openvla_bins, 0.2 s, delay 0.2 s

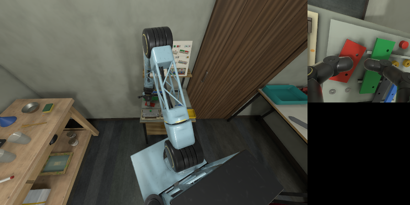R -73 -14 1145, -10 41 91, -21 -90 38, 18, tips 0 -22 158, 30 124 157, 0 20 160, -30 125 157. Camera 936, 0 -63 -78

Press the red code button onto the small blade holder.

117 106 146 127 113 67 30 128 128 128 128 128 128 128 128 128 128 128 128
